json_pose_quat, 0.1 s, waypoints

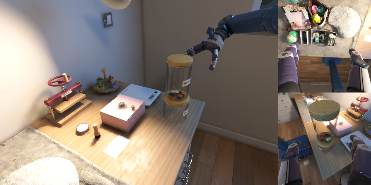R 442 -609 255, 36 77 -53, 91 -41 1, 126, tips 0 -75 145, 12 74 146, -12 74 147. L 665 225 359, 2 0 -100, 0 -100 0, 126, tips 0 75 145, 12 -74 147, -12 -74 147. Camera 320 86 522, 45 -72 -53, -87 -50 -5
{"right": {"position": [0.442, -0.609, 0.255], "rotation": [0.260, -0.732, -0.476, -0.412], "gripper": 0.126, "thumb": [0.000, -0.075, 0.145], "index": [0.012, 0.074, 0.146], "middle": [-0.012, 0.074, 0.147]}, "left": {"position": [0.665, 0.225, 0.359], "rotation": [0.000, 1.000, 0.000, 0.009], "gripper": 0.126, "thumb": [0.000, 0.075, 0.145], "index": [0.012, -0.074, 0.147], "middle": [-0.012, -0.074, 0.147]}}

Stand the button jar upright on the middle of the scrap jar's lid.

{"done": true}
